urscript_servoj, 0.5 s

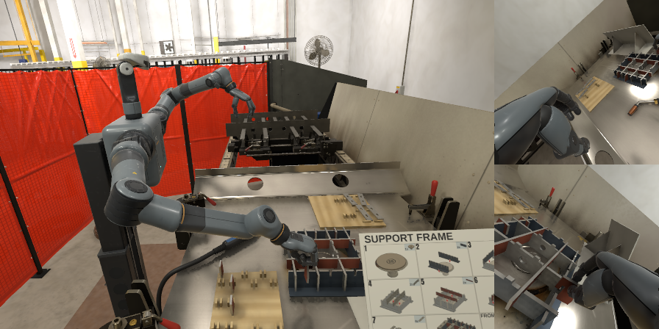R joints 12 84 -41 102 31 -29 66, 580 -464 126, 14 0 -99, 97 -19 14, 0, tips 23 44 121, 25 62 125, 6 44 74, -13 40 66. L joints 74 100 -44 125 103 -69 28, 515 241 485, 0 -1 -100, -92 39 0, 45, tips 17 -16 123, 26 -78 125, 6 -77 125, -15 -78 121. Torso joints 865. Base. Camera 315 -1128 714, 14 93 -34, 98 -17 -5
servoj([0.2037, 1.4660, -0.7119, 1.7719, 0.5470, -0.5135, 1.1598]) # right
rq_move(255) # right
set_thumb([0.023, 0.044, 0.121]) # right
set_index([0.025, 0.062, 0.125]) # right
set_middle([0.006, 0.044, 0.074]) # right
set_ring([-0.013, 0.040, 0.066]) # right
servoj([1.2957, 1.7537, -0.7712, 2.1888, 1.7951, -1.2079, 0.4882]) # left
rq_move(136) # left
set_thumb([0.017, -0.016, 0.123]) # left
set_index([0.026, -0.078, 0.125]) # left
set_middle([0.006, -0.077, 0.125]) # left
set_ring([-0.015, -0.078, 0.121]) # left
set_torso([0.865])
set_base([0.000, 0.000, 0.0000])

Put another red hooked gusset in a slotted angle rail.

servoj([0.1780, 1.4061, -0.7034, 1.7311, 0.4713, -0.4963, 1.1789]) # right
set_thumb([0.024, 0.052, 0.118]) # right
set_index([0.025, 0.054, 0.123]) # right
set_middle([0.006, 0.044, 0.075]) # right
set_index([0.027, -0.078, 0.125]) # left
set_ring([-0.015, -0.078, 0.120]) # left
set_base([0.000, 0.000, 0.0002])
